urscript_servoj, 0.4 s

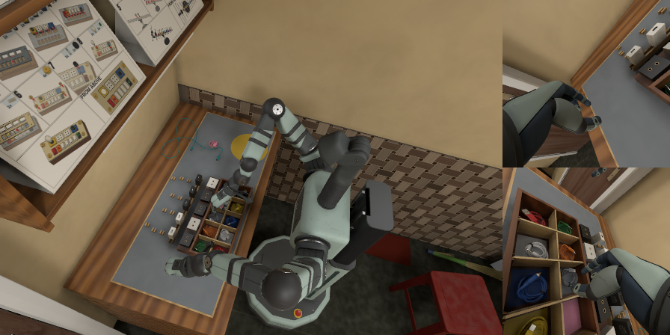R joints 130 18 50 124 29 14 -30, 436 -4 90, 0 1 -100, 76 65 1, 13, tips 13 22 105, 12 57 106, 5 36 61, -8 34 55. L joints 160 32 6 119 21 -1 -24, 501 292 159, 0 -1 -100, -100 0 0, 14, tips 13 -21 104, 13 -58 105, 5 -37 62, -8 -34 55. Torso joints 639. Base. Camera 292 559 1224, 4 -59 -81, -97 -21 10
servoj([2.2637, 0.3128, 0.8693, 2.1594, 0.5100, 0.2461, -0.5314]) # right
rq_move(215) # right
set_thumb([0.013, 0.022, 0.105]) # right
set_index([0.012, 0.057, 0.106]) # right
set_middle([0.005, 0.036, 0.061]) # right
set_ring([-0.008, 0.034, 0.055]) # right
servoj([2.7997, 0.5505, 0.0980, 2.0802, 0.3737, -0.0174, -0.4232]) # left
rq_move(211) # left
set_thumb([0.013, -0.021, 0.104]) # left
set_index([0.013, -0.058, 0.105]) # left
set_middle([0.005, -0.037, 0.062]) # left
set_ring([-0.008, -0.034, 0.055]) # left
set_torso([0.639])
set_base([0.000, 0.000, 0.0000])

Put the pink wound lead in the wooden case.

servoj([2.3131, 0.6679, 0.6687, 2.1190, 0.4225, 0.0925, -0.9391]) # right
rq_move(213) # right
set_thumb([0.013, 0.021, 0.105]) # right
set_middle([0.005, 0.036, 0.062]) # right
rq_move(210) # left
set_thumb([0.013, -0.021, 0.105]) # left
set_index([0.012, -0.058, 0.105]) # left
set_base([0.000, 0.000, -0.0003])
